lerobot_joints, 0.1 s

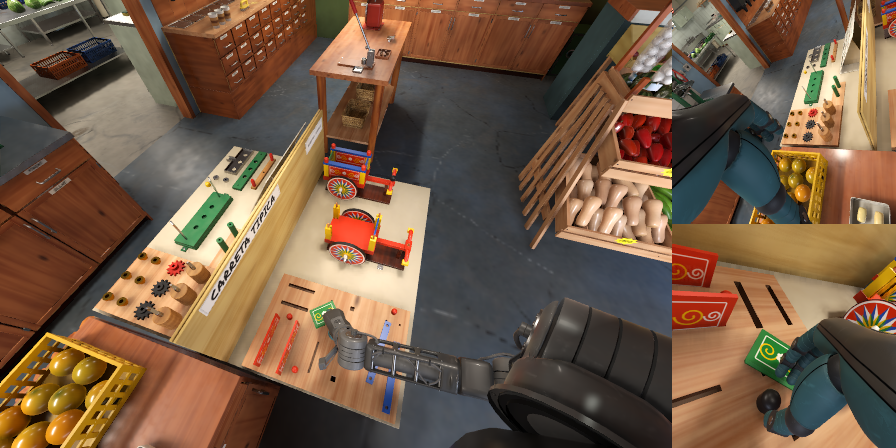R joints -21 14 -25 103 -31 -59 67, 351 -192 919, 0 0 -100, 90 -43 -1, 38, tips 15 20 125, 23 73 125, 6 73 125, -10 40 66. L joints 37 78 6 113 98 -96 2, 420 401 1541, 0 0 -100, -88 47 0, 96, tips 15 12 123, 21 -106 124, 4 -106 125, -13 -107 122. Torso joints 730. Base. Head -48 55. Camera 209 -54 1804, 39 -43 -81, -74 -67 0
{"right_j1.pos": -21.1, "right_j2.pos": 14.4, "right_j3.pos": -25.0, "right_j4.pos": 103.2, "right_j5.pos": -30.6, "right_j6.pos": -59.0, "right_j7.pos": 66.5, "right_grip.pos": 40, "right_thumb_x.pos": 15.1, "right_thumb_y.pos": 20.0, "right_thumb_z.pos": 124.6, "right_index_x.pos": 23.4, "right_index_y.pos": 73.1, "right_index_z.pos": 125.2, "right_middle_x.pos": 6.1, "right_middle_y.pos": 73.2, "right_middle_z.pos": 125.3, "right_ring_x.pos": -10.0, "right_ring_y.pos": 40.4, "right_ring_z.pos": 65.8, "left_j1.pos": 37.2, "left_j2.pos": 78.0, "left_j3.pos": 5.7, "left_j4.pos": 113.3, "left_j5.pos": 98.1, "left_j6.pos": -96.5, "left_j7.pos": 1.8, "left_grip.pos": 100, "left_thumb_x.pos": 15.1, "left_thumb_y.pos": 12.0, "left_thumb_z.pos": 123.1, "left_index_x.pos": 21.1, "left_index_y.pos": -105.7, "left_index_z.pos": 124.2, "left_middle_x.pos": 4.0, "left_middle_y.pos": -106.2, "left_middle_z.pos": 125.3, "left_ring_x.pos": -12.5, "left_ring_y.pos": -106.9, "left_ring_z.pos": 121.5, "t1.pos": 730.2, "forward.pos": 0.0, "left.pos": 0.0, "turn_left.pos": 0.0, "pan.pos": -47.6, "tilt.pos": 54.6}

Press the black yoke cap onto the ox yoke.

{"right_j1.pos": -20.8, "right_j2.pos": 14.0, "right_j3.pos": -25.0, "right_j4.pos": 100.9, "right_j5.pos": -31.3, "right_j6.pos": -57.3, "right_j7.pos": 67.5, "right_grip.pos": 31, "right_thumb_x.pos": 15.2, "right_thumb_y.pos": 25.0, "right_thumb_z.pos": 124.6, "right_index_x.pos": 23.4, "right_index_y.pos": 69.1, "right_index_z.pos": 125.1, "right_middle_x.pos": 6.1, "right_middle_y.pos": 68.2, "right_middle_z.pos": 125.3, "right_ring_x.pos": -10.0, "right_ring_y.pos": 40.5, "right_ring_z.pos": 66.3, "left_j1.pos": 37.2, "left_j2.pos": 78.0, "left_j3.pos": 5.7, "left_j4.pos": 113.3, "left_j5.pos": 98.1, "left_j6.pos": -96.5, "left_j7.pos": 1.8, "left_grip.pos": 100, "left_thumb_x.pos": 15.0, "left_thumb_y.pos": 12.0, "left_thumb_z.pos": 123.1, "left_index_x.pos": 21.1, "left_index_y.pos": -105.7, "left_index_z.pos": 124.2, "left_middle_x.pos": 4.0, "left_middle_y.pos": -106.2, "left_middle_z.pos": 125.3, "left_ring_x.pos": -12.6, "left_ring_y.pos": -106.9, "left_ring_z.pos": 121.5, "t1.pos": 730.2, "forward.pos": 0.1, "left.pos": 0.0, "turn_left.pos": 0.0, "pan.pos": -47.5, "tilt.pos": 54.6}
